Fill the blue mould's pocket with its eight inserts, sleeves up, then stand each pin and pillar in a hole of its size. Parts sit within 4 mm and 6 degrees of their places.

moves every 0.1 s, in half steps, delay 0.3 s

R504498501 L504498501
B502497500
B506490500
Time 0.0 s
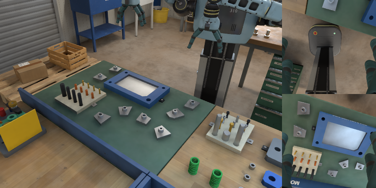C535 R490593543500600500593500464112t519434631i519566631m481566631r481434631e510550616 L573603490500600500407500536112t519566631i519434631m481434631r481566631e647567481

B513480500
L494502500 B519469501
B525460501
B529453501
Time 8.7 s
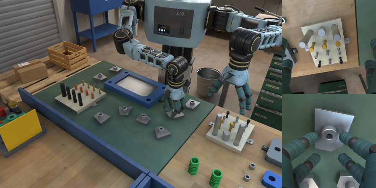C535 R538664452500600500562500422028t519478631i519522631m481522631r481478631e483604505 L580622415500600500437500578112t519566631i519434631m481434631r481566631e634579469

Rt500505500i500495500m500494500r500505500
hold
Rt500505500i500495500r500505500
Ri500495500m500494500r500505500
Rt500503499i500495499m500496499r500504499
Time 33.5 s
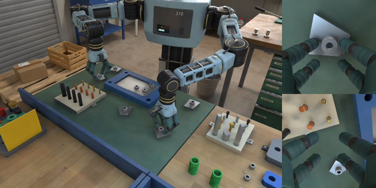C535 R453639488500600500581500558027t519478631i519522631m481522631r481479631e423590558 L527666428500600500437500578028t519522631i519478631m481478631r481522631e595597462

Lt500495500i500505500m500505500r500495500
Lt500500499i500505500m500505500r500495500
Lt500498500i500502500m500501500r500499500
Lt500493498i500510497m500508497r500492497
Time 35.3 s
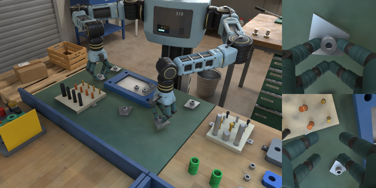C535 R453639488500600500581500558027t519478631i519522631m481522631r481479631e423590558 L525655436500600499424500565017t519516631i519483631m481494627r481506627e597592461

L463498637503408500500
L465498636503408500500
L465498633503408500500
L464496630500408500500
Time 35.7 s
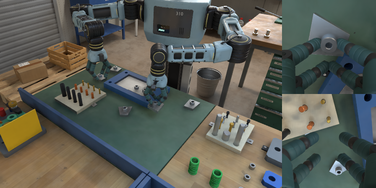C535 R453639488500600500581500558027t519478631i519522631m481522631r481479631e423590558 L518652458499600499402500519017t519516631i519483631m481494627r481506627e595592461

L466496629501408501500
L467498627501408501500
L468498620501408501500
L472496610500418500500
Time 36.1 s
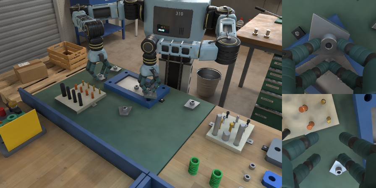C535 R453639488500600500581500558027t519478631i519522631m481522631r481479631e423590558 L511652482500600499407500463017t519516631i519483631m481494627r481506627e585595463

L478496592500430500500
L487500564501450501500
L493506540501468501500
L499518518
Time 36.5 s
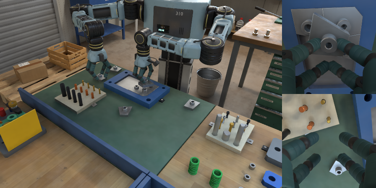C535 R453639488500600500581500558027t519478631i519522631m481522631r481479631e423590558 L504652503500600499440499420017t519516631i519483631m481494627r481506627e572598468

L502526507
L501520501
hold
L503500503
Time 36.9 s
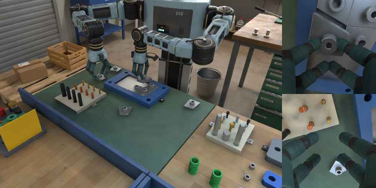C535 R453639488500600500581500558027t519478631i519522631m481522631r481479631e423590558 L502653512499600499461499408017t519516631i519483631m481494627r481506627e567600471

hold
hold
hold
L503500500503498500500
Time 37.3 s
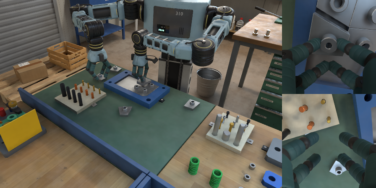C535 R453639488500600500581500558027t519478631i519522631m481522631r481479631e423590558 L502656512499600500461499408017t519516631i519483631m481494627r481506627e567601472

L503502500504498501500
L503506500
L503508500
L501506499
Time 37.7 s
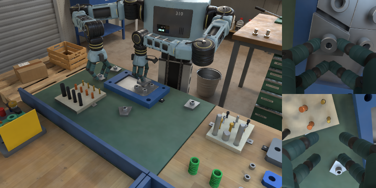C535 R453639488500600500581500558027t519478631i519522631m481522631r481479631e423590558 L502657512499600500461500408017t519516631i519483631m481494627r481506627e567602472

L501502499
L501500499
L501500499
L504504498
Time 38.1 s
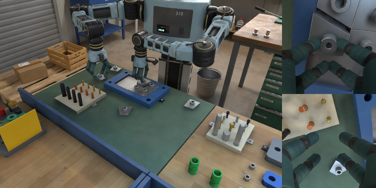C535 R453639488500600500581500558027t519478631i519522631m481522631r481479631e423590558 L502658512499600502461501408017t519516631i519483631m481494627r481506627e568603471

L506506500
L507508498
L510508498
L510506498
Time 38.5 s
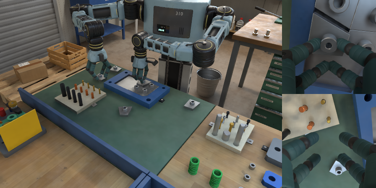C535 R453639488500600500581500558027t519478631i519522631m481522631r481479631e423590558 L502659511499600502461501408017t519516631i519483631m481494627r481506627e568603471

L507504498
hold
hold
hold
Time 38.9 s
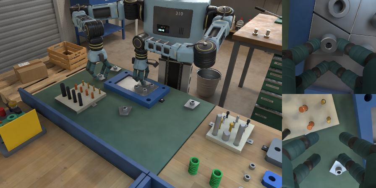C535 R453639488500600500581500558027t519478631i519522631m481522631r481479631e423590558 L503661511499600502461501408017t519516631i519483631m481494627r481506627e569604471

Lt500491497i500515494m500507497r500493497
L503492500t500498499i500503499m500501499r500499499
L503474500t500502500i500498500m500498500r500502500
L503452497t500504500i500496500m500496500r500504500
L503424479500502500500t500505500i500496500m500492501r500508501
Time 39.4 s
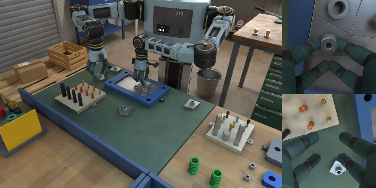C535 R453639488500600500581500558027t519478631i519522631m481522631r481479631e423590558 L503661511499600502461501408018t519516631i519483631m481494627r481506627e569604471

L505408456500506500500t500504500i500497500m500490503r500510503
L506424419500512500500m500490503r500510503
L508454391499516499500m500492503r500508503
L510480368499520499500
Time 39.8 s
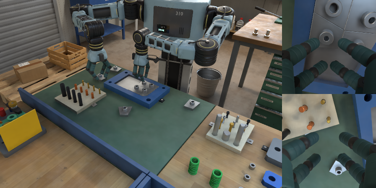C535 R453639488500600500581500558027t519478631i519522631m481522631r481479631e423590558 L503652509499600502461501408026t519521631i519479632m481489628r481511628e570601470

L511492361497520500500m500496501r500504501
L511498358497522500500
L511500358497522500500
L511500358497522500500
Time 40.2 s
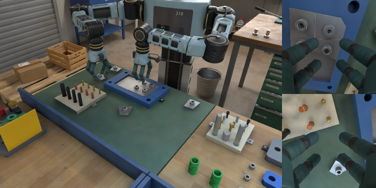C535 R453639488500600500581500558027t519478631i519522631m481522631r481479631e423590558 L504644489499600502452501412028t519522631i519478631m481480631r481520631e576595466

L511498358497520500500
L511500358497520500500
L511500358497520500500
L511500364497520500500
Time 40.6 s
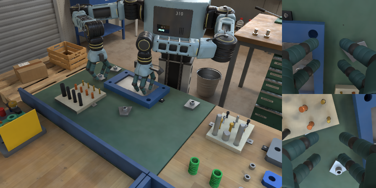C535 R453639488500600500581500558027t519478631i519522631m481522631r481479631e423590558 L506644464500600502440501420028t519522631i519478631m481478631r481522631e583593463

L510498374496518502500
L509498402496514502500
L507500433496510502500
L506500464
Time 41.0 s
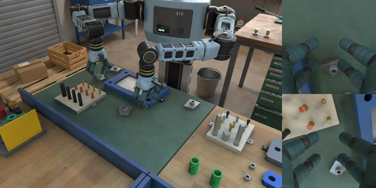C535 R453639488500600500581500558027t519478631i519522631m481522631r481479631e423590558 L508644439500600502431501428028t519522631i519478631m481478631r481522631e581591463

hold
hold
hold
B499499500
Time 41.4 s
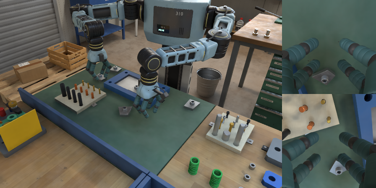C535 R453639488500600500581500558027t519478631i519522631m481522631r481479631e423590558 L509644427499600501427500432028t519522631i519478631m481478631r481522631e576589465

B496493500
B490482500
L499498507499500499500 B482469501
L495496512 B476458501
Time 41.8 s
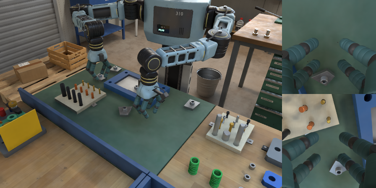C535 R453639488500600500581500558027t519478631i519522631m481522631r481479631e423590558 L509644427499600500427500432028t519522631i519478631m481478631r481522631e576589465

B472451501
B470448501
B470449501
B474455501
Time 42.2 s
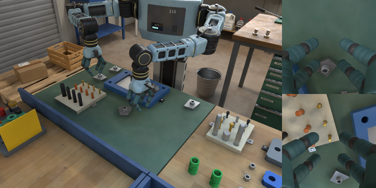C535 R444639500500600500581500558027t519478631i519522631m481522631r481479631e414589569 L499644439500600500427500431028t519522631i519478631m481478631r481522631e568589475

B479464501
B486475501
B493488501
hold
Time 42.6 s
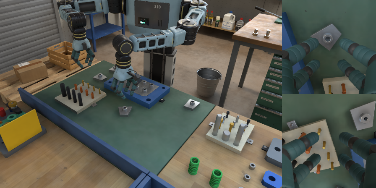C535 R428639519501600500581500558027t519478631i519522631m481522631r481479631e399590587 L484644459500600499427500431028t519522631i519478631m481478631r481522631e553589495

hold
hold
hold
hold
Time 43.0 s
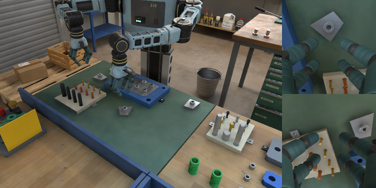C535 R425639522500600500581500559027t519478631i519522631m481522631r481479631e394590592 L481644462500600500428500431028t519522631i519478631m481478631r481522631e548589501

hold
hold
hold
hold
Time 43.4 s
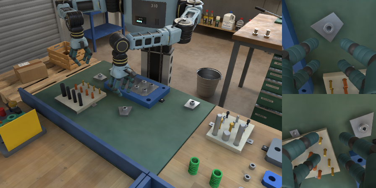C535 R425639523500600500581500559027t519478631i519522631m481522631r481479631e394590593 L481644462500600500427500431028t519522631i519478631m481478631r481522631e548589500

hold
hold
L503510503
L503524503
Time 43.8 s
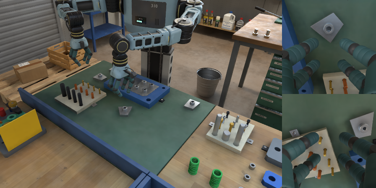C535 R425639522500600500581500559027t519478631i519522631m481522631r481479631e394590592 L481644462500600500428500431028t519522631i519478631m481478631r481522631e548589500

L503550503
L503570503
L502586504
L503586506
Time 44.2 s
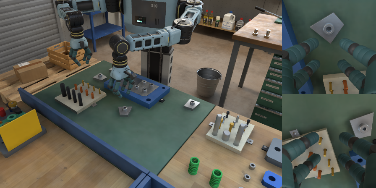C535 R425639522500600500581500559027t519478631i519522631m481522631r481479631e394590593 L481647462500600500428500431028t519522631i519478631m481478631r481522631e548590501

L503570506
L503546503
L503524503
hold
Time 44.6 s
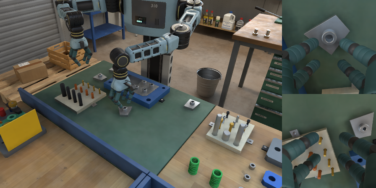C535 R425639522500600500581500559027t519478631i519522631m481522631r481479631e394590593 L481661462500600500427500431028t519522631i519478631m481478631r481522631e546596502

hold
hold
Lt500495500i500506499m500505500r500495500
hold
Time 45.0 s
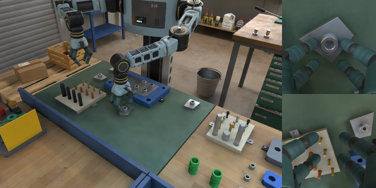C535 R425639522500600500581500559027t519478631i519522631m481522631r481479631e394590593 L481666463500600500427500431028t519522631i519478631m481478631r481522631e546599503

L503498500i500506500
Lt500501500i500505500m500505500r500495500
Lt500501500i500499500m500505500r500495500
Lt500494498i500509497m500507497r500493497
Lt500487496i500517493m500514494r500486494
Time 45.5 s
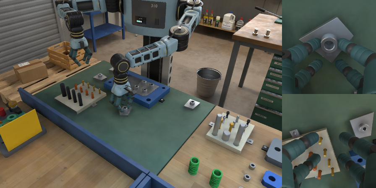C535 R425639522500600500581500559027t519478631i519522631m481522631r481479631e394590593 L481666462500600500428500431021t519519631i519482631m481483631r481517631e546599503

Lt500484493i500523489m500519490r500481490
Lt500485494m500515492r500485492
L503498503t500485494i500523489m500512494r500488494
L503496503r500489495
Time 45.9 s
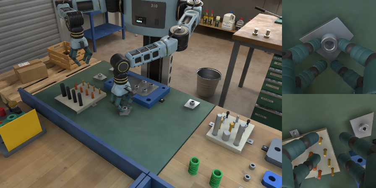C535 R425639522500600500581500559027t519478631i519522631m481522631r481479631e394590592 L481666462500600500428500431018t519517631i519483631m481492628r481507628e545599503

L503482506500502500500
L503464508
L505438524500508500500
L508420545500516500500
L512430573500526500500
L514452597500534500500
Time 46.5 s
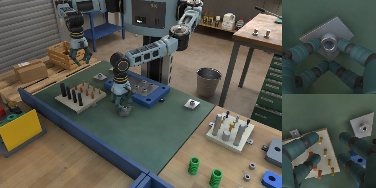C535 R425639522500600500581500559027t519478631i519522631m481522631r481479631e394590593 L481664463500600500427500432017t519517630i519483631m481494627r481506627e546598502

L519476615501542499500
L519488624501546499500
L518496628501548499500
L517498627501548499500
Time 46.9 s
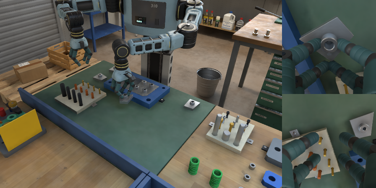C535 R425639522500600500581500559027t519478631i519522631m481522631r481479631e394590593 L482653473500600499419499442017t519517630i519483631m481494627r481506627e555594499

L518498617503544500500
L516498601503538500500
L515502576503528500500
L509508552501518499500
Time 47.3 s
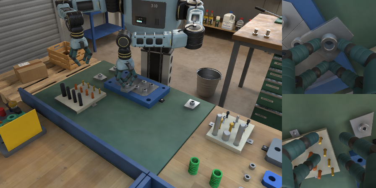C535 R425639522500600500581500559027t519478631i519522631m481522631r481479631e394590593 L484652495500600499406500467017t519517630i519483631m481494627r481506627e561594498

L505518527
L503526511500504500500
L503522503
hold
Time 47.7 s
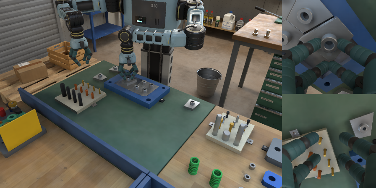C535 R425639522500600500581500559027t519478631i519522631m481522631r481479631e394590592 L486653509500600500401500485017t519517630i519483631m481494627r481506627e561595498

hold
L503496503500500500500
hold
hold
